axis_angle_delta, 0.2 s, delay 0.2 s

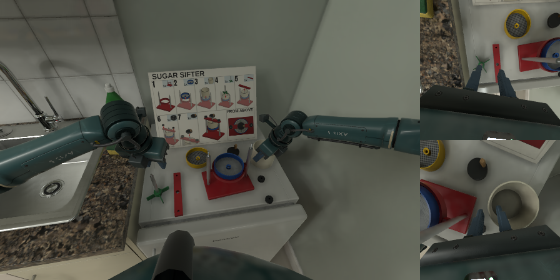R 534 -265 917, 29 21 -93, 59 -81 0, 28. L 464 95 1022, 28 -9 -95, -29 -96 0, 36. Base. Head -8 43. Camera 111 -12 1426, 72 -11 -68, -15 -99 0

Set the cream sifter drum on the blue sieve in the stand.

right position: 0.2 0.1 -0.5; rotation: 0.36 -0.93 0.00 0.1; gripper: 0.0
left position: 0.0 0.0 0.0
base: 0.0 0.0 0.0
